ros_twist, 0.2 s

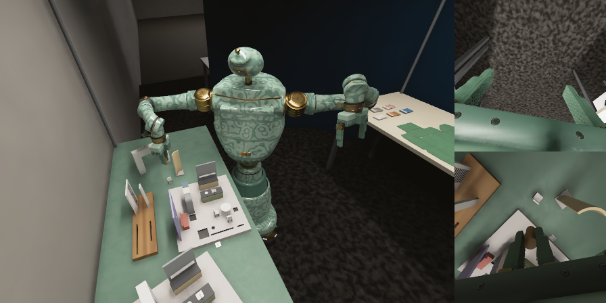R 375 -377 199, 0 0 -100, -100 0 0, 17. L 313 453 367, 20 16 -97, -60 80 1, 110. Base. Camera 1137 137 908, -76 -19 -62, -21 98 -5

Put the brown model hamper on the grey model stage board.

right_twist: {linear: {x: 0.184, y: 0.228, z: -0.020}, angular: {x: 0.01, y: -0.06, z: -0.01}}
right_gripper: {position: 0.001}
left_twist: {linear: {x: 0.000, y: 0.000, z: 0.000}, angular: {x: 0.00, y: 0.00, z: 0.00}}
left_gripper: {position: 0.110}
cmd_vel: {linear: {x: 0.000, y: 0.000}, angular: {z: 0.00}}
